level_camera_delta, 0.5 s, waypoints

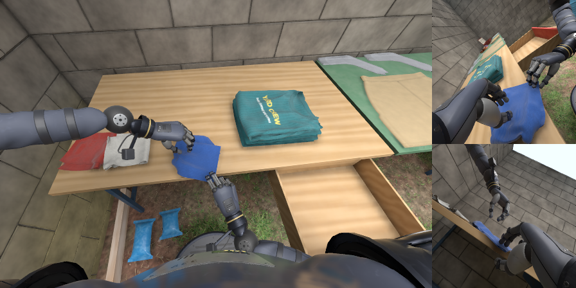R -18 577 236, -38 47 80, -20 -88 42, 32, tips 15 22 124, 24 68 125, 6 70 126, -10 40 66, -21 39 60. L -113 486 317, 21 98 5, -95 21 -21, 19, tips 16 -30 125, 21 -63 125, 4 -63 126, -13 -64 122, -28 -66 109. Base. Head -5 55. Camera 1369, 0 82 57, 100 0 0

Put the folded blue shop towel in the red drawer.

R498493503500500500483t500508500i500490500m500490499r500500500l500500500 L500500500t500501500i500499500m500500500r500499500l500500500 B500500500 E500500
